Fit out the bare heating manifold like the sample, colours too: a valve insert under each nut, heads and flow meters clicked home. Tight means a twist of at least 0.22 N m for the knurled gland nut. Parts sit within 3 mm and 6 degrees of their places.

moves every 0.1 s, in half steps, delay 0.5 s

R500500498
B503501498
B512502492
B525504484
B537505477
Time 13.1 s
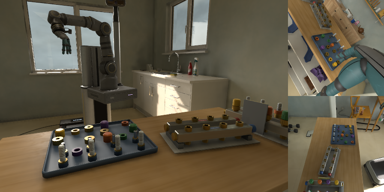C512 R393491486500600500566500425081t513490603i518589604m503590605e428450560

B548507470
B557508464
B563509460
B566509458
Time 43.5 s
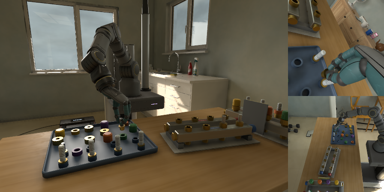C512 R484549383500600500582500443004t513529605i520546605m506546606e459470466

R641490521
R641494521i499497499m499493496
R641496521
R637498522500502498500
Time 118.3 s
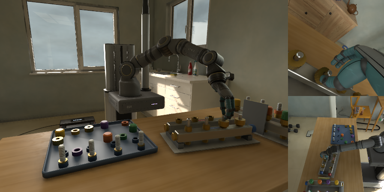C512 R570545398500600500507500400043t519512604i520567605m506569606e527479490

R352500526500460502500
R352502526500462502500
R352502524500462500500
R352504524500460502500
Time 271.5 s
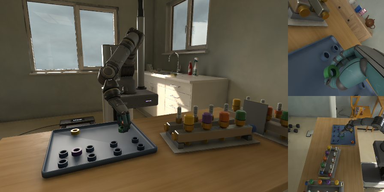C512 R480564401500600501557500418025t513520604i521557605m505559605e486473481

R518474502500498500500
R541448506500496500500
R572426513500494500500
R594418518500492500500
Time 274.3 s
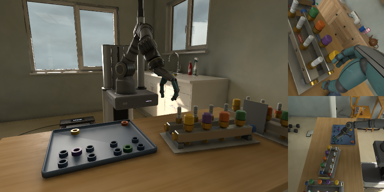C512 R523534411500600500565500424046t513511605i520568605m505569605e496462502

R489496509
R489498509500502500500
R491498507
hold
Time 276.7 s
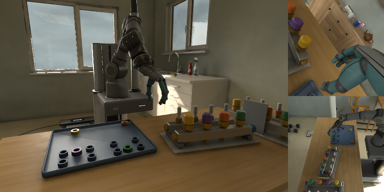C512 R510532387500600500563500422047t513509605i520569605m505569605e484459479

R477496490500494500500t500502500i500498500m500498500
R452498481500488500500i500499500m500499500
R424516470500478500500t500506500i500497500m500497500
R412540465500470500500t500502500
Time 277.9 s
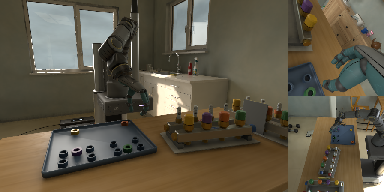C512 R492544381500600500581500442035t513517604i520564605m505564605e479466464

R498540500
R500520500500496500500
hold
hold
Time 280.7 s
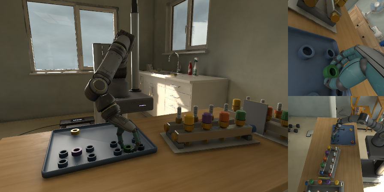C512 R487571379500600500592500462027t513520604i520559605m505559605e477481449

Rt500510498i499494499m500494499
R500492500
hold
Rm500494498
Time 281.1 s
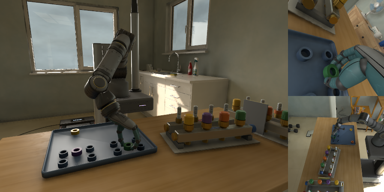C512 R487568379500600500593500462026t513520604i520559605m505559605e477480450

R502496502
R519478508
R540454516
R569436529t501511497e527458549
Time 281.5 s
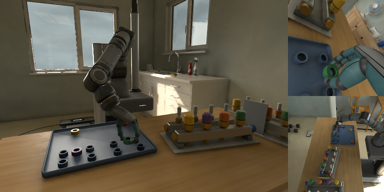C512 R487564379500600500592500462026t513520604i520559605m505558605e477477452

R592428539500498500500e532452561
R609430547t501512497e533454567
R616436550500498500500t501513497i500494498m499494498e529456565
R622442552t501514497i500493498m499493498e527464564
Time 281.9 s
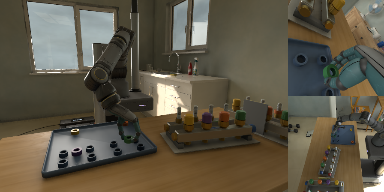C512 R488562380500600500592500462026t513520604i520558605m506558605e477477452

R624448554e524470560
R626454555500498498500e524478554
R626458555
R628464555
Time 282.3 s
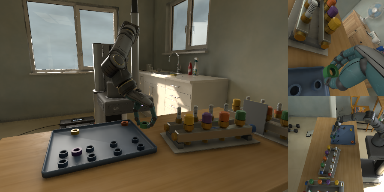C512 R503551386500600500593500463026t513520604i520558605m506558605e481470461

R628468555500498500500
R630470557
R630474557
R630478557500498498500e545514530
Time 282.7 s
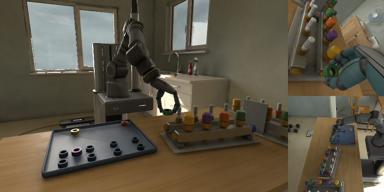C512 R525542396500600500593500463025t513520604i521558605m505558605e487464473

R630482557
R632488557
R630492557500498500500
R624502554
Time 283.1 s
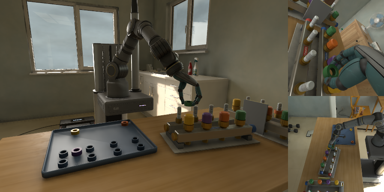C512 R543538403500600500593500464025t513520604i521558605m505558605e490463477

R614512549
R588526537
R561532526
R531526513
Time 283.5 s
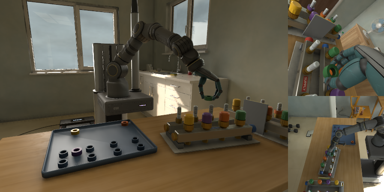C512 R565535413500600500594500465025t513520604i521558605m505558605e497466482

hold
R502504500500500498500
hold
hold
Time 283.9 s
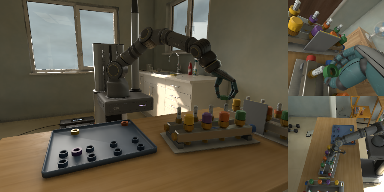C512 R584538421499600500594501465025t513520604i521558605m505558605e507474484

hold
hold
hold
R496498498
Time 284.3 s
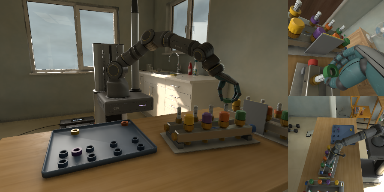C512 R586540422500600500594500465025t513520604i521558605m505558605e508475484

hold
hold
hold
hold
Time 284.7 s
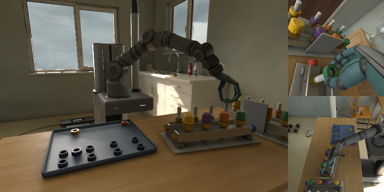C512 R586540422500600500594500465025t513520604i521558605m505558605e508475484

R496502498
R494508497
R492514497
R494520497
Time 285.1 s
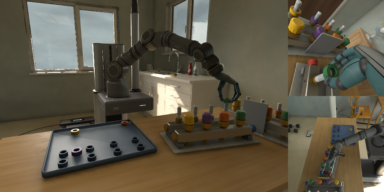C512 R585540421500600500594500465025t513520604i521558605m505558605e508475484

R496526498
R498532500
R498536500
R498534498e510514499
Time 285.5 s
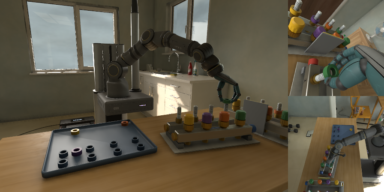C512 R585541421500600500594500465025t513520604i521558605m505558605e507475483

R498534498
R498534498
R498530498
R498522498
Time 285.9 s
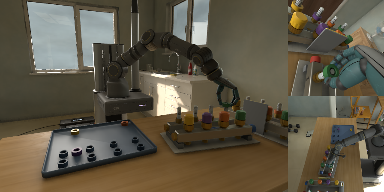C512 R585546421500600500594500465025t513520604i521558605m505558605e508476483

hold
Rt501513497i498493498m501493497
hold
hold
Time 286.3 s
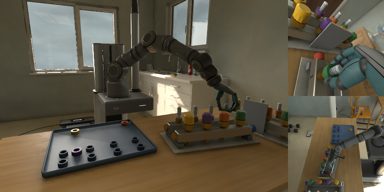C512 R585551421500600500594500465025t513520604i521558605m505558605e509478482

Rt500507499i499496500m500497499
R498498500t499500500i501500500m499500500
Rt500499500i501501500m499501500
R498492500t500499500i501502500m500502500
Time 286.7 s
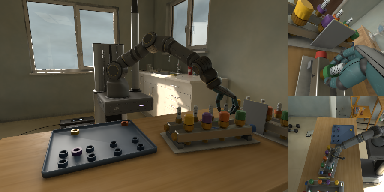C512 R585553421500600500594500465025t513520604i520558605m505558605e510479482

R498470498t500498500i500502500m500502500
R496440498t500497500i500503500m500503500
R488408501t500492500i499508500m500508500
R475390507t500492500m500508500
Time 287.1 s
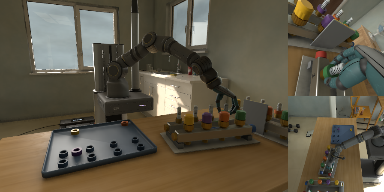C512 R585553421500600500594500465027t513519605i520559605m505559605e510479482

R445398516
R416416525500502500500
R397446531i500501500
R393470533e422432540
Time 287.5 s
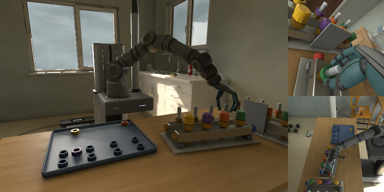C512 R584546421500600500594500465035t513516605i521563605m505563605e508476483

R408494527502502502500
R430508519
R459510510
hold
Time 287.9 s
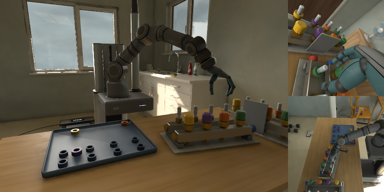C512 R574531424501600499594499465046t513510605i520568605m505569605e498465489

R492502501
hold
hold
hold
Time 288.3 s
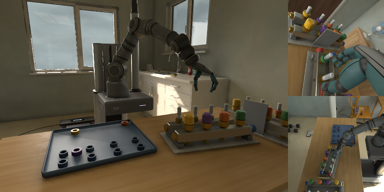C512 R561531428500600500593500464046t513510605i520569605m505569605e489458493

B498496500
B494485500
B489469500
R492496499 B485456500
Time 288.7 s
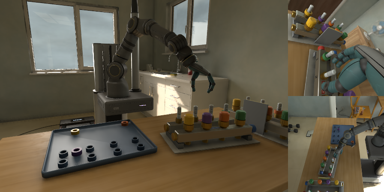C512 R560532429500600500593500464046t513510605i520569605m505569605e489458493

B483451500
B484455500
B488466500
B493481500
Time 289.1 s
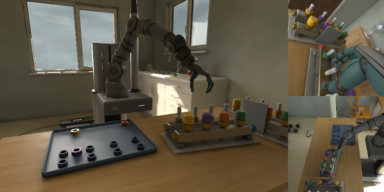C512 R557532429499600500593500464046t513510605i520569605m505569605e487458493

hold
hold
hold
hold
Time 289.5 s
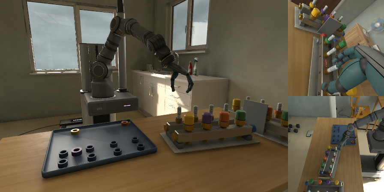C512 R535531427500600500593500464046t513510605i520569605m505569605e464458491

hold
hold
R472488503500520500500t500501500i500499500m500499500
R444478508500538500500t500502500
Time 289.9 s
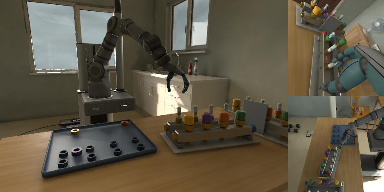C512 R534532427500600500593500464046t513510605i520569605m505569605e462458491

R419478512500554500500t500506500i500497500m500497500
R407486514500558500500t500502500i500498500
R407496512500558500500t500502500m500499500
R419502510500552500500t500507499i500496500m500496499
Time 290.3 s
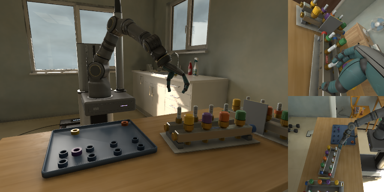C512 R533531427500600500593500462046t513510605i520569605m505569605e462457491

R433510511502542502500t500502500i500499500m500499500
R446514507502534500500t500507499i500496499m500496499e406496443
R452514503500532500500t500498500i500499500m500500501e420502450
R456508501498530500500
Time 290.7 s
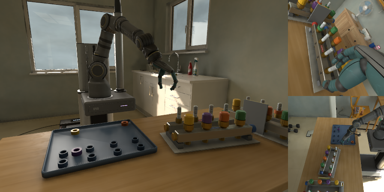C512 R520528429500600500577500436041t513513605i520566605m505566605e449452497

R450508503498534500500i500501500
R427520510500548500500i500501500
R401538512500568500500
R385556514498582500500
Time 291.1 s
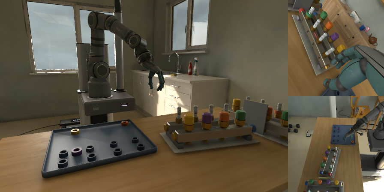C512 R511530431500600501563501422033t513518604i520563605m505563605e437450493

R387572514498588500500
R399592514498590500500
R415608511500590500500
R439618508500586500500
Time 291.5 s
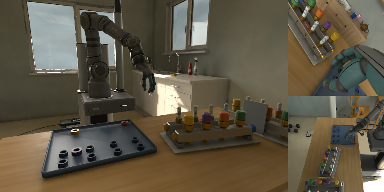C512 R499533432500600501541501409037t513515604i520564605m505564606e426451490

R460618504500578500500e686526529
R478602502500556500500
R490578499
R496548498500512500500
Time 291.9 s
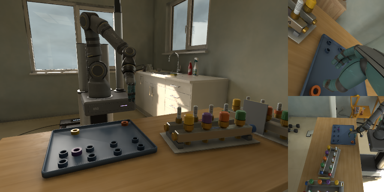C512 R482547435500600500493500400037t513515604i520564605m505564606e431450494

hold
hold
hold
hold
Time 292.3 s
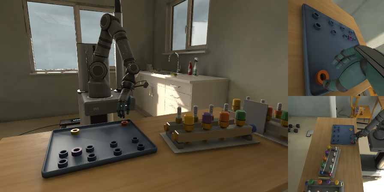C512 R477564435500600500459500409037t513515604i520564605m505564606e457454498

hold
hold
R500500498
R502500498
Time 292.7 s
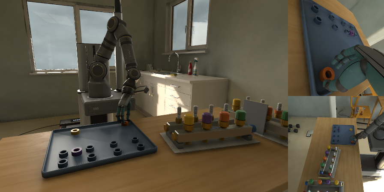C512 R477567435500600500457500410037t513515604i520564605m505564606e461456498

hold
hold
hold
R496516498
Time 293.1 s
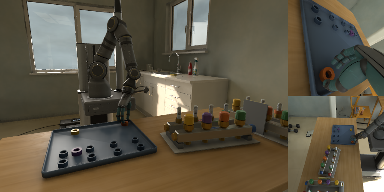C512 R477567435500600500457500410037t513515604i520564605m505564606e461456498

R494528497
R494528497
hold
hold
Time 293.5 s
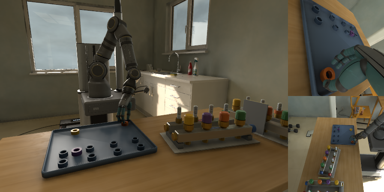C512 R478567435500600500457500410037t513515604i520564605m505564606e461456498

hold
hold
Rt500505500i500495500m500494499
hold
